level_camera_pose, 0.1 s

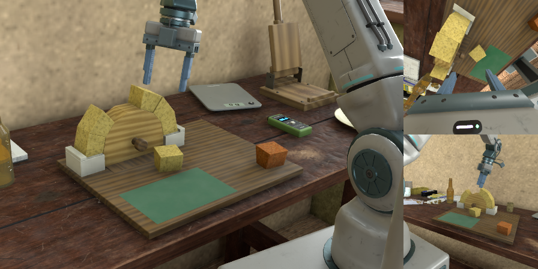R -62 359 1082, -13 97 -21, 96 7 -28, 69. Camera 569, 2 40 91, 100 -5 0
R485590520487597479596507472069

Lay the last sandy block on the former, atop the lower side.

R486596517491598483599507488069
